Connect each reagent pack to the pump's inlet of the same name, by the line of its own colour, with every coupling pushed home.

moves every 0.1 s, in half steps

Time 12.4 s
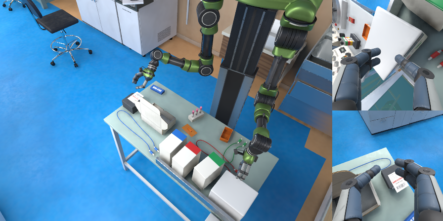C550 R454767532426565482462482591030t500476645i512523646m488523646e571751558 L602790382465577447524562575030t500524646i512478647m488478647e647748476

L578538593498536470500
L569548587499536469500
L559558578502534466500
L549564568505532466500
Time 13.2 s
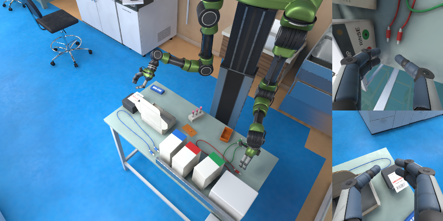C550 R454767532426565482462482591030t500476645i512523646m488523646e571751558 L619811404480591465570539560030t500524646i512478647m488478647e653751493

L515584528516526471500
L510580521515522476500
L506566514511518483500
L503550508507514487500
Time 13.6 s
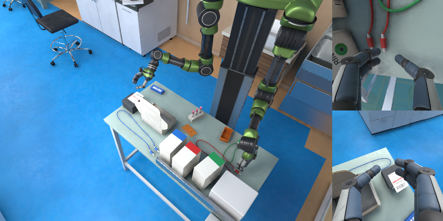C550 R454767532426565482462482591030t500476645i512523646m488523646e571751558 L620824408489596474581524553030t500524646i512478647m488478647e651751489

L503532506
hold
L501504501
hold
hold
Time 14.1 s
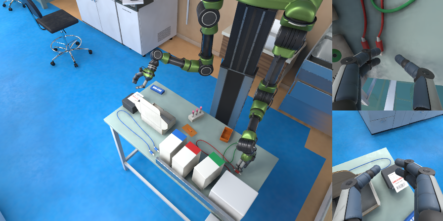C550 R454767532426565482462482591030t500476645i512523646m488523646e571751558 L621827408490596475583521551030t500524646i512478647m488478647e650750488

L497500500503500500500t500497499i500503499m500503499
L493500499504498498500t500488496i500509497m500509497
L490502499508498497500t500495499i500504499m500504499
L487502499510496495500t500487495i500510497m500510497
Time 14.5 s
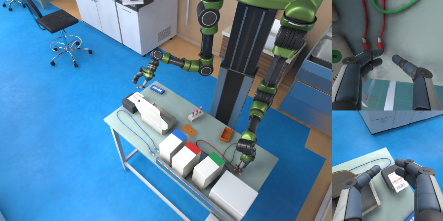C550 R454767532426565482462482591030t500476645i512523646m488523646e571751558 L620828408491597478583520552017t500517643i512483645m488483645e649750486

L487502499510496495500t500505502i500497502m500497502
L487502499510496495500t500505502
L487502499511496497500
L487502499511496497500
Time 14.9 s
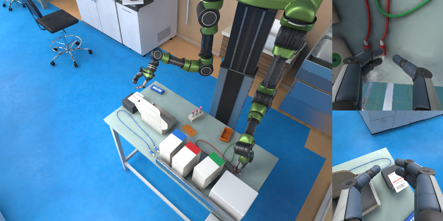C550 R454767532426565482462482591030t500476645i512523646m488523646e571751558 L617828408494598483582514555022t500520645i512481647m488481647e646749481

L486502498511496497500
L486502498510496495500
L486502498510496495500
L486502500510496495500
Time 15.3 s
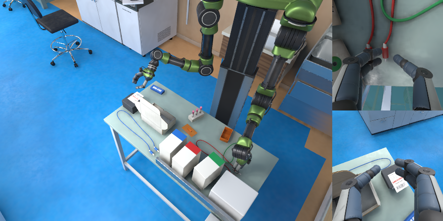C550 R454767532426565482462482591030t500476645i512523646m488523646e571751558 L615829407497599489581509558023t500521645i512481647m488481647e643747476

L486502500508496497500
L489502500508496497500
L492504500507496498500
L497508500
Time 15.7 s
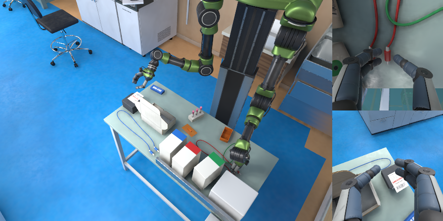C550 R454767532426565482462482591030t500476645i512523646m488523646e571751558 L613830407499600494580504560023t500521645i512480647m488480647e640745471

L500512500
L501514501
L501514501
L501514501
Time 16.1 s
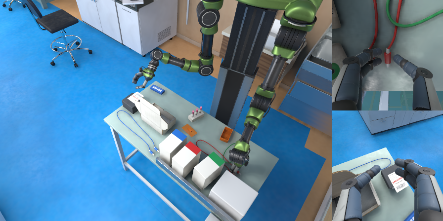C550 R454767532426565482462482591030t500476645i512523646m488523646e571751558 L612832407499600495580504560023t500521645i512480647m488480647e639744469

L501514501
L501512501
L501512501
L501512501
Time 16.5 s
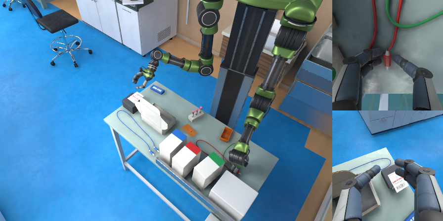C550 R454767532426565482462482591030t500476645i512523646m488523646e571751558 L612834407499600495580504560023t500521645i512480647m488480647e638744469

L501498501
Lt500501501
hold
hold
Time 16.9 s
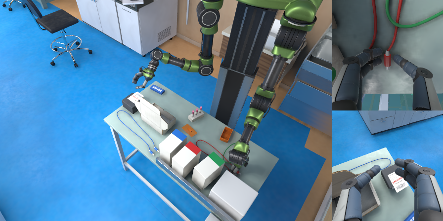C550 R454768532426565482462482591030t500476645i512523646m488523646e571751558 L612834407499600495580504560023t500521645i512480647m488480647e638744469

hold
hold
hold
L501486501
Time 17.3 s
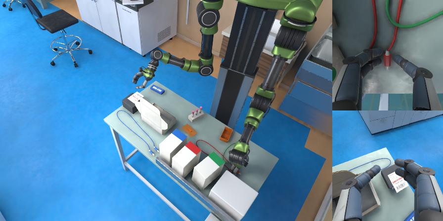C550 R454767532426565482462482591030t500476645i512523646m488523646e571751558 L612834407499600495580504560023t500521645i512480647m488480647e638744469

L501476501
L500486500
L500508503t500499500
L500522503
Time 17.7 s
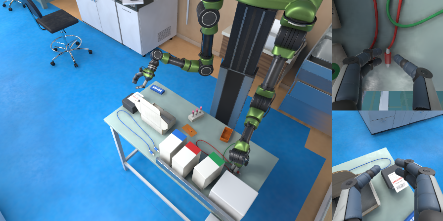C550 R454767532426565482462482591030t500476645i512523646m488523646e571751558 L612832407499600495580504560024t500521646i512480647m488480647e639744469

L501522501t500495500i500505500m500505500
L501516501499500501500t500495500
Lt500495500i500506500m500506500
L500512500t500495500i500506500m500506500
